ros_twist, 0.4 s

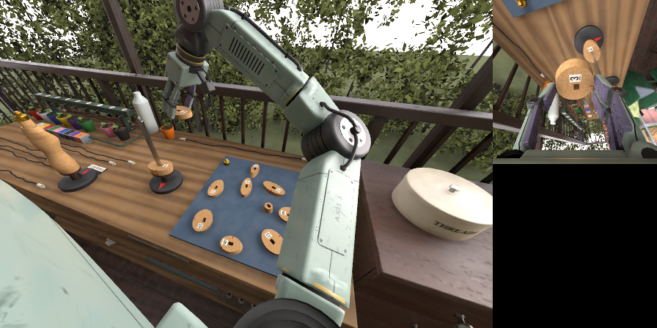R 542 474 303, -6 50 -86, -100 3 9, 58. Base. Camera 228 44 506, 64 40 -66, 53 -85 0

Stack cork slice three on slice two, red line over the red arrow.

twist: {linear: {x: -0.141, y: 0.157, z: 0.094}, angular: {x: -0.01, y: 0.00, z: 0.93}}
gripper: {position: 0.052}
cmd_vel: {linear: {x: 0.000, y: 0.000}, angular: {z: 0.000}}
